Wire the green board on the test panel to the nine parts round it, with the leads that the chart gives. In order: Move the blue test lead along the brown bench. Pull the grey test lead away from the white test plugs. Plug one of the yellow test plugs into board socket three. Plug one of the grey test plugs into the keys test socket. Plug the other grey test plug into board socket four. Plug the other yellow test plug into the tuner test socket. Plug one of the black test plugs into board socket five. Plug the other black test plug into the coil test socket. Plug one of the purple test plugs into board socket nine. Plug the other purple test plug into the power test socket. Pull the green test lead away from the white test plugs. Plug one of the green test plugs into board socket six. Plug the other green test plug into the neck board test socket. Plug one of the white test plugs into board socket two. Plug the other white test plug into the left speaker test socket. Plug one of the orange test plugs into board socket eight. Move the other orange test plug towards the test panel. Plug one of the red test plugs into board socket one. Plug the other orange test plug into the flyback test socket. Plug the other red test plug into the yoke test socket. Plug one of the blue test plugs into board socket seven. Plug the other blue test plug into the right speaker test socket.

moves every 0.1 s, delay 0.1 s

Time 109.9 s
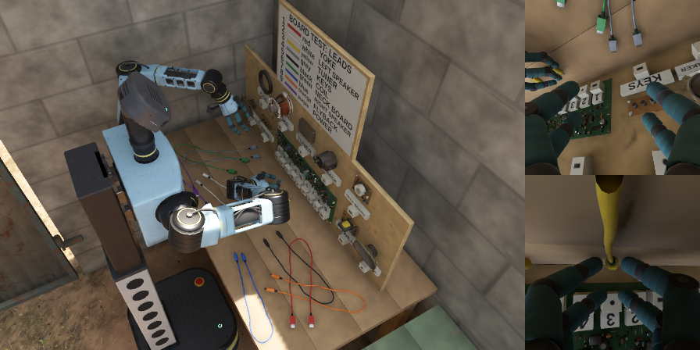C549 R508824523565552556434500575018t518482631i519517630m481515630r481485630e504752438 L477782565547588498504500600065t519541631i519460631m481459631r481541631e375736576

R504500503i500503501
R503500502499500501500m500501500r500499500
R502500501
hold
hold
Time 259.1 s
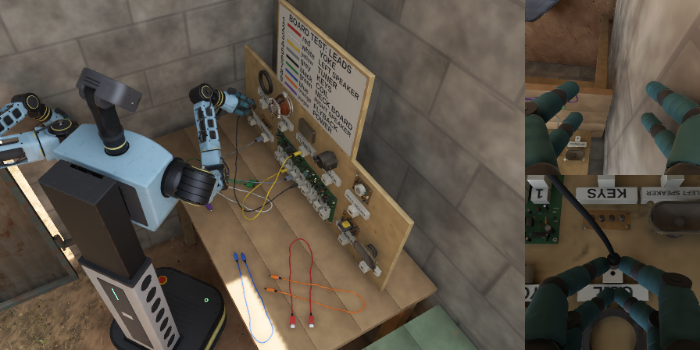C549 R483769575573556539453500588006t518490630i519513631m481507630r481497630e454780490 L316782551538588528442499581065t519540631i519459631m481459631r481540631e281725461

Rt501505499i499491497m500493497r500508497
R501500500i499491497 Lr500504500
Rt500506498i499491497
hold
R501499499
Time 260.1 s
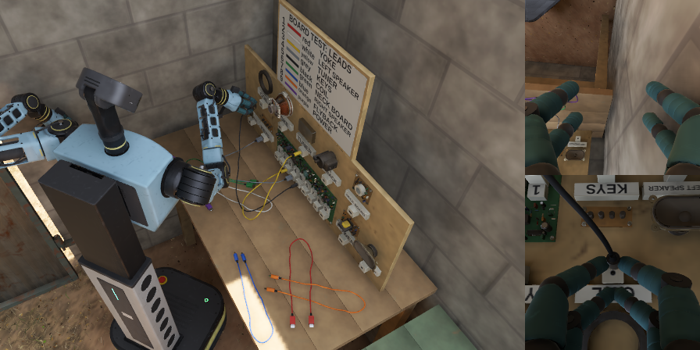C549 R485768576573557538454500589008t519489631i519513631m481508631r481496631e455778492 L316782551538588528442499582065t519540631i519459631m481459631r481542631e281725461

R510495503
hold
hold
Lr500501499
hold
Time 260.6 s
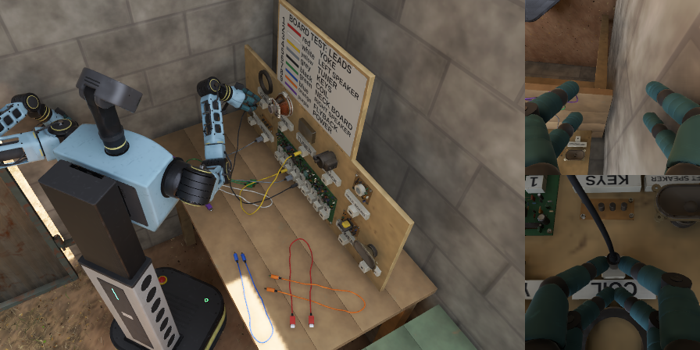C549 R489767578572559537455500589008t519490631i519513631m481508631r481496631e456776494 L316782551538588528442499581065t519540631i519459631m481459631r481542631e281725461

hold
hold
Lr500502500
hold
hold
Lr500502500
hold
Lr500502500
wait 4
R502500500
R504500501
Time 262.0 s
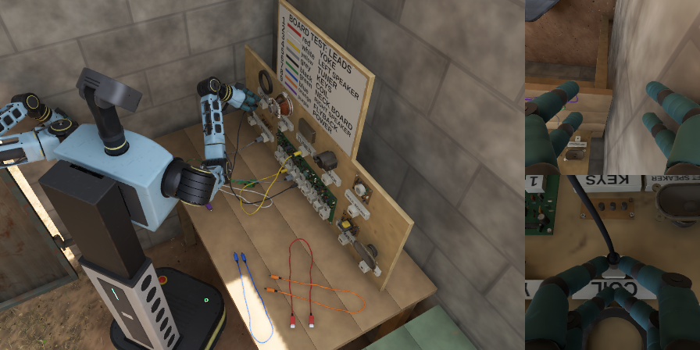C549 R489767578572559537455500589008t519490631i519513631m481508631r481496631e456776494 L316782551538588528442499581065t519540631i519459631m481459631r481541631e281725461

R505500501
R505500501
R505500501
Lr500501499
R503499501
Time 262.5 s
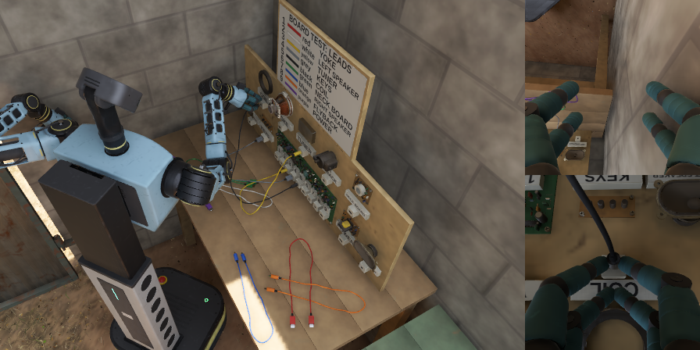C549 R490767579572559536455500589008t519490631i519513631m481508631r481496631e457775494 L316782551538588528442499581065t519540631i519459631m481459631r481541631e281725461

R503499500
R503499500t500504499i500494498m500490496r500510495
R503500500t500505498i500493497m500488495r500512494
Rt500506497i500491496m500486493r500514492 Lr500503500
Rt500507496i500489494m500483492r500516491
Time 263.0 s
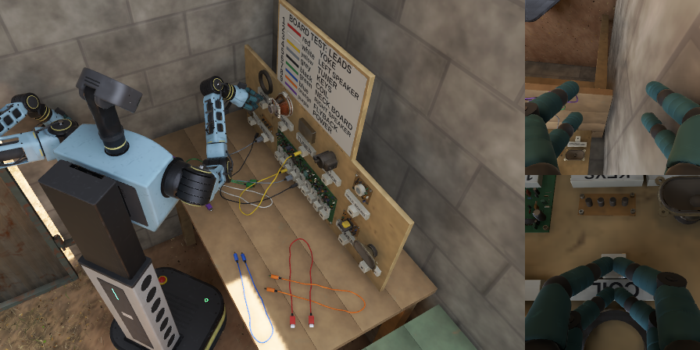C549 R491767579572559536455500589000t519495630i519507629m481508631r481496631e457775494 L316782551538588528442499581065t519540631i519459631m481459631r481540631e281725461

Rt500508496i500487494m500482491r500518490
Rm500481491 L500499499500500500500r500503500
Ri500487494
Ri500488494m500483491r500517490
Rt500507496r500516490
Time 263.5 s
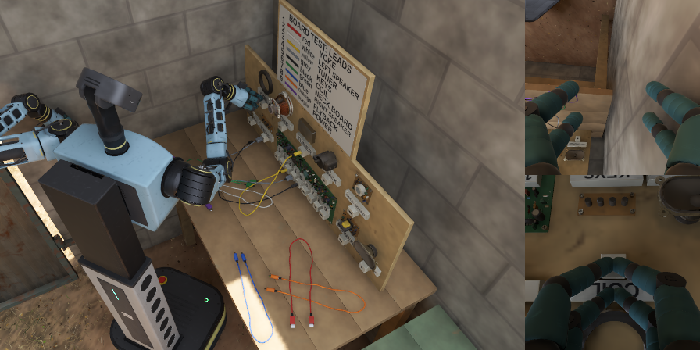C549 R491767579572559536455500589000t519495629i519506629m481507631r481496631e457775494 L316782551538588528442499581065t519540631i519459631m481459631r481542631e281725460

Rt500506496i500489493m500484490 Lr500502499
Rt500502498i500496497m500491494r500509494
Rt500497501i500503500m500499498r500502498
Ri500504501m500499499
Rt500495502i500506502m500504501r500496501
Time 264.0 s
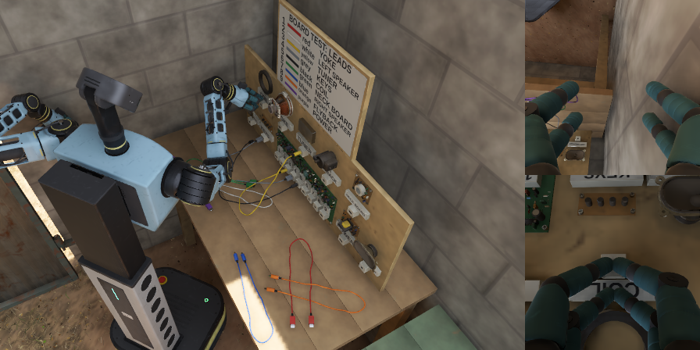C549 R491767579572559537455500589000t519493629i519508629m481508630r481496630e457775494 L316782551538588528442499581065t519540631i519459631m481459631r481541631e281725460

Rt500499501i500502502m500501501r500497501 Lr500502500
Rt500489501i500510502m500512501r500484501
Ri500508501m500510501r500486501
Rr500489500
Rt500498500i500502500m500503500r500496500
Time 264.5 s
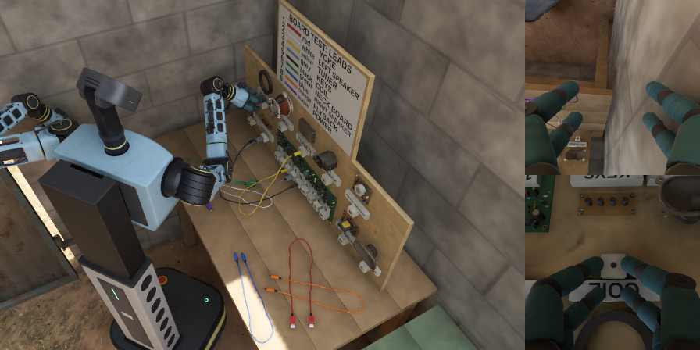C549 R491767579572559537455500589019t519482631i519517631m481518631r481483631e457775494 L316782551538588528442499581065t519540631i519459631m481459631r481542631e281725460

hold
Rm500499500r500501500
Lr500501500
hold
R500500498
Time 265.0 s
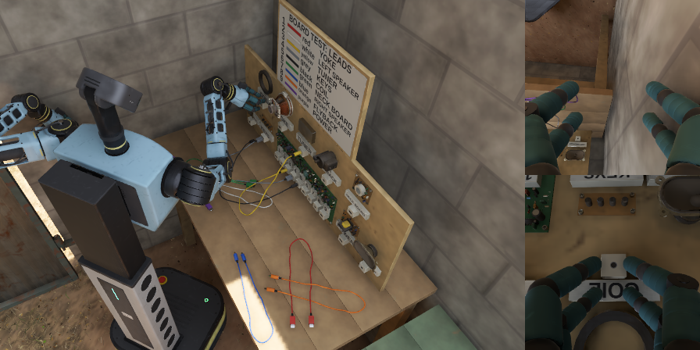C549 R491767579572559537455500589021t519482631i519518631m481519631r481481631e457775494 L316782551538588528442499581065t519540631i519459631m481459631r481542631e281725460

R498501498501499498500i500499500m500499500r500501500
R496503497502499497500
R495503497502499496500
R496504496502499496500
hold
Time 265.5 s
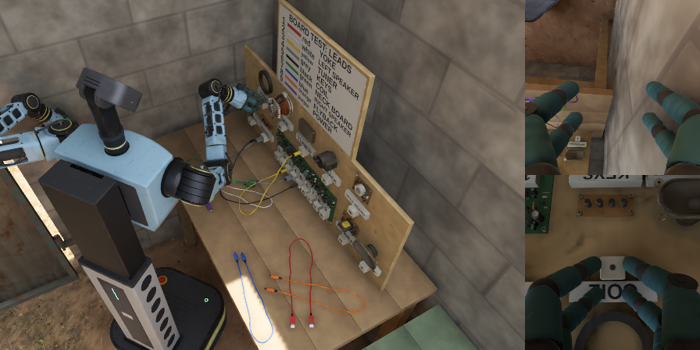C549 R490768579573556538454500589020t519482631i519517631m481518631r481482631e457776493 L316782551538588528442499581065t519540631i519459631m481459631r481541631e281725460

R499501498
hold
hold
hold
hold
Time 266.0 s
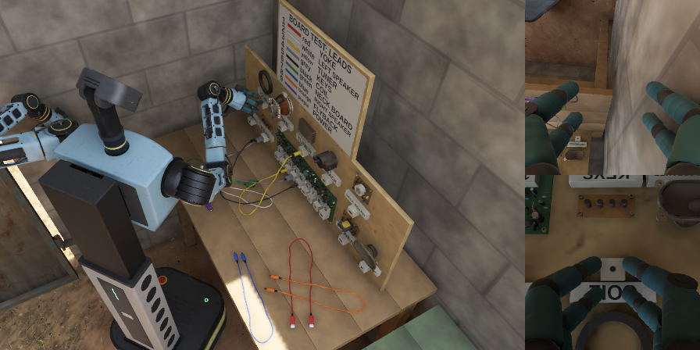C549 R490768579574554539453500588020t519482631i519517631m481518631r481482631e457778492 L316782551538588528442499581065t519540631i519459631m481459631r481541631e281725460

Lr500501499
hold
hold
hold
Re508498500 Lr500502500
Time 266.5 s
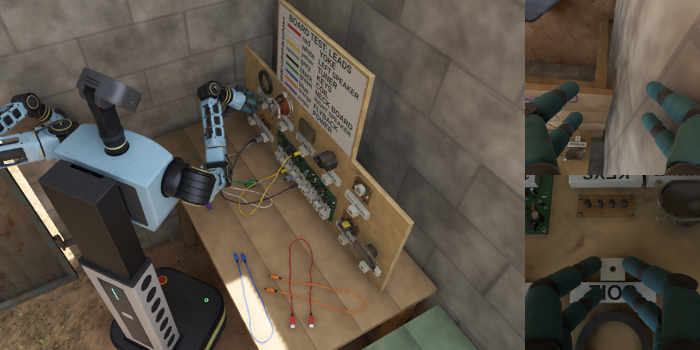C549 R490768579574555539453500588020t519482631i519517631m481518631r481482631e457778492 L316782551538588528442499581065t519540631i519459631m481459631r481540631e281725460

R500499499e528492501
Re547484502
Re559474502
Re560465502 Lr500502500
Re557457502
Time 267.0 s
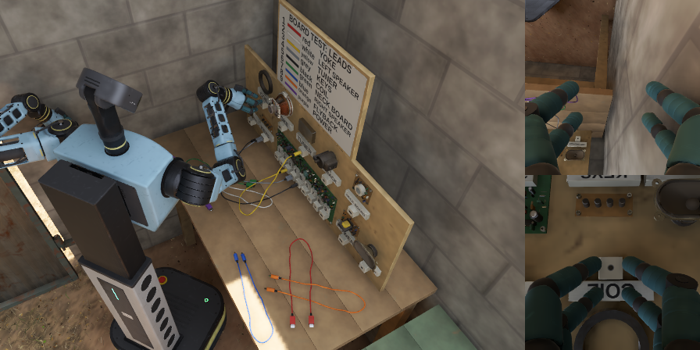C549 R489768579575554540453500588020t519482631i519517631m481518631r481482631e468774492 L316782551538588528442499581065t519540631i519459631m481459631r481541631e281725460

Re551451502 Lr500502500
Re544447503 Lr500502500
Re537442503
Re530440502
Re522436503
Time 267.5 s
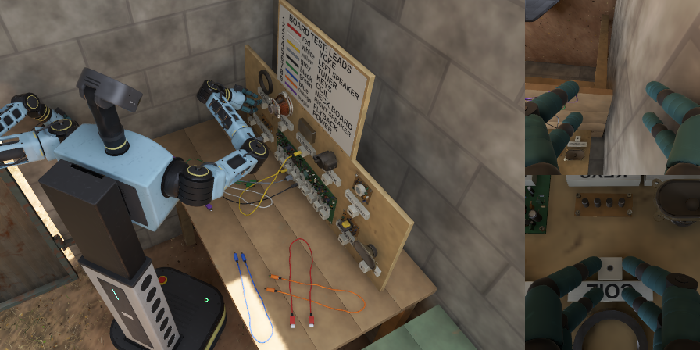C549 R489768579575553540453500588020t519482631i519517631m481518631r481482631e487756494 L316782551538588528442499581065t519540631i519459631m481459631r481542631e281725460

Re515434502
Re508440503
hold
hold
hold
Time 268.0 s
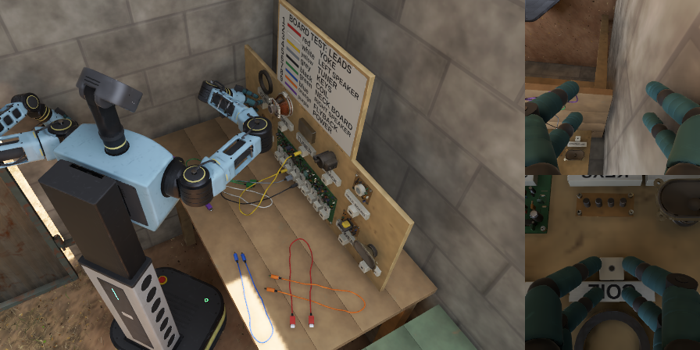C549 R489768579575554539453500588020t519482631i519517631m481518631r481482631e493733495 L316782551538588528442499581065t519540631i519459631m481459631r481542631e281725460

Lr500501500
hold
hold
R498500497500500502500t500490500i500510500m500510500r500490500
R496501496499500503500t500488500i500513500m500512500r500488500 L501500499r500500499
hold
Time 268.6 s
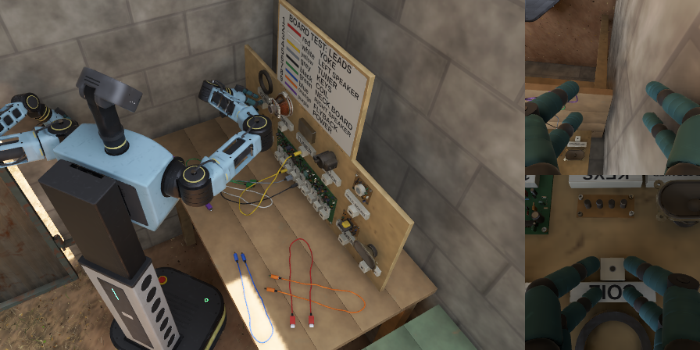C549 R489768578574555539453500588028t519477631i519521631m481522631r481478631e493731495 L316782551538588528442499581065t519540631i519459631m481459631r481542631e281724460

hold
hold
Lr500501500
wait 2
R497502497499499502500
R494504493498499504500e503498499
R487510488495498509500
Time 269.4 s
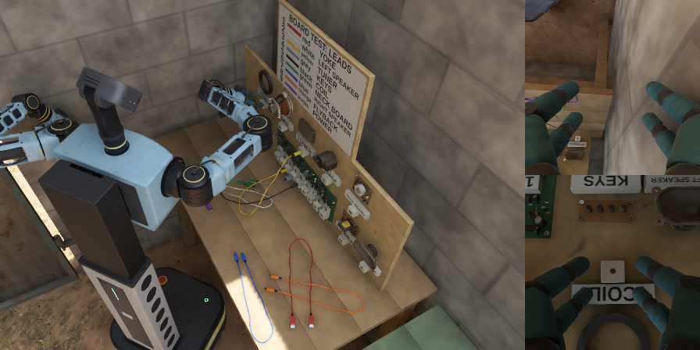C549 R488769578572557539453500588044t519470631i519530631m481530631r481470631e493732495 L316782551538588528442499581065t519540631i519459631m481459631r481541631e281724460

R481515482493497513500 Lr500501501
R475520477490495517500
R471524474488494520500
R468526472487494522500
R466528471486494523500
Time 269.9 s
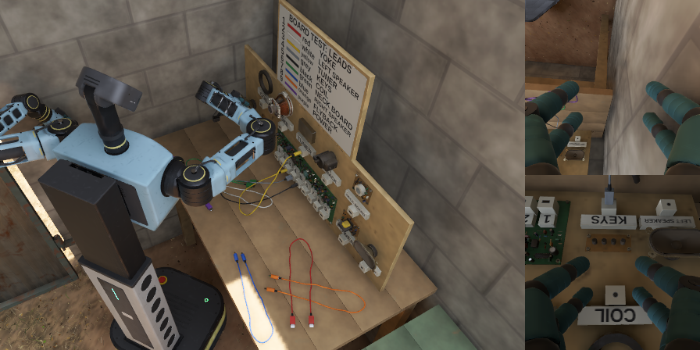C549 R482774572562570536450500586044t519470631i519530631m481530631r481470631e496733492 L316782551538588528442499581065t519540631i519459631m481459631r481542631e281724461

R465528470485494523500 Lr500499500
R466528470485494522500e505514494
R467527472485494520500e504514494 Lr500499499
R471524475486494518500e502514496
R477519480489495515500e501511497
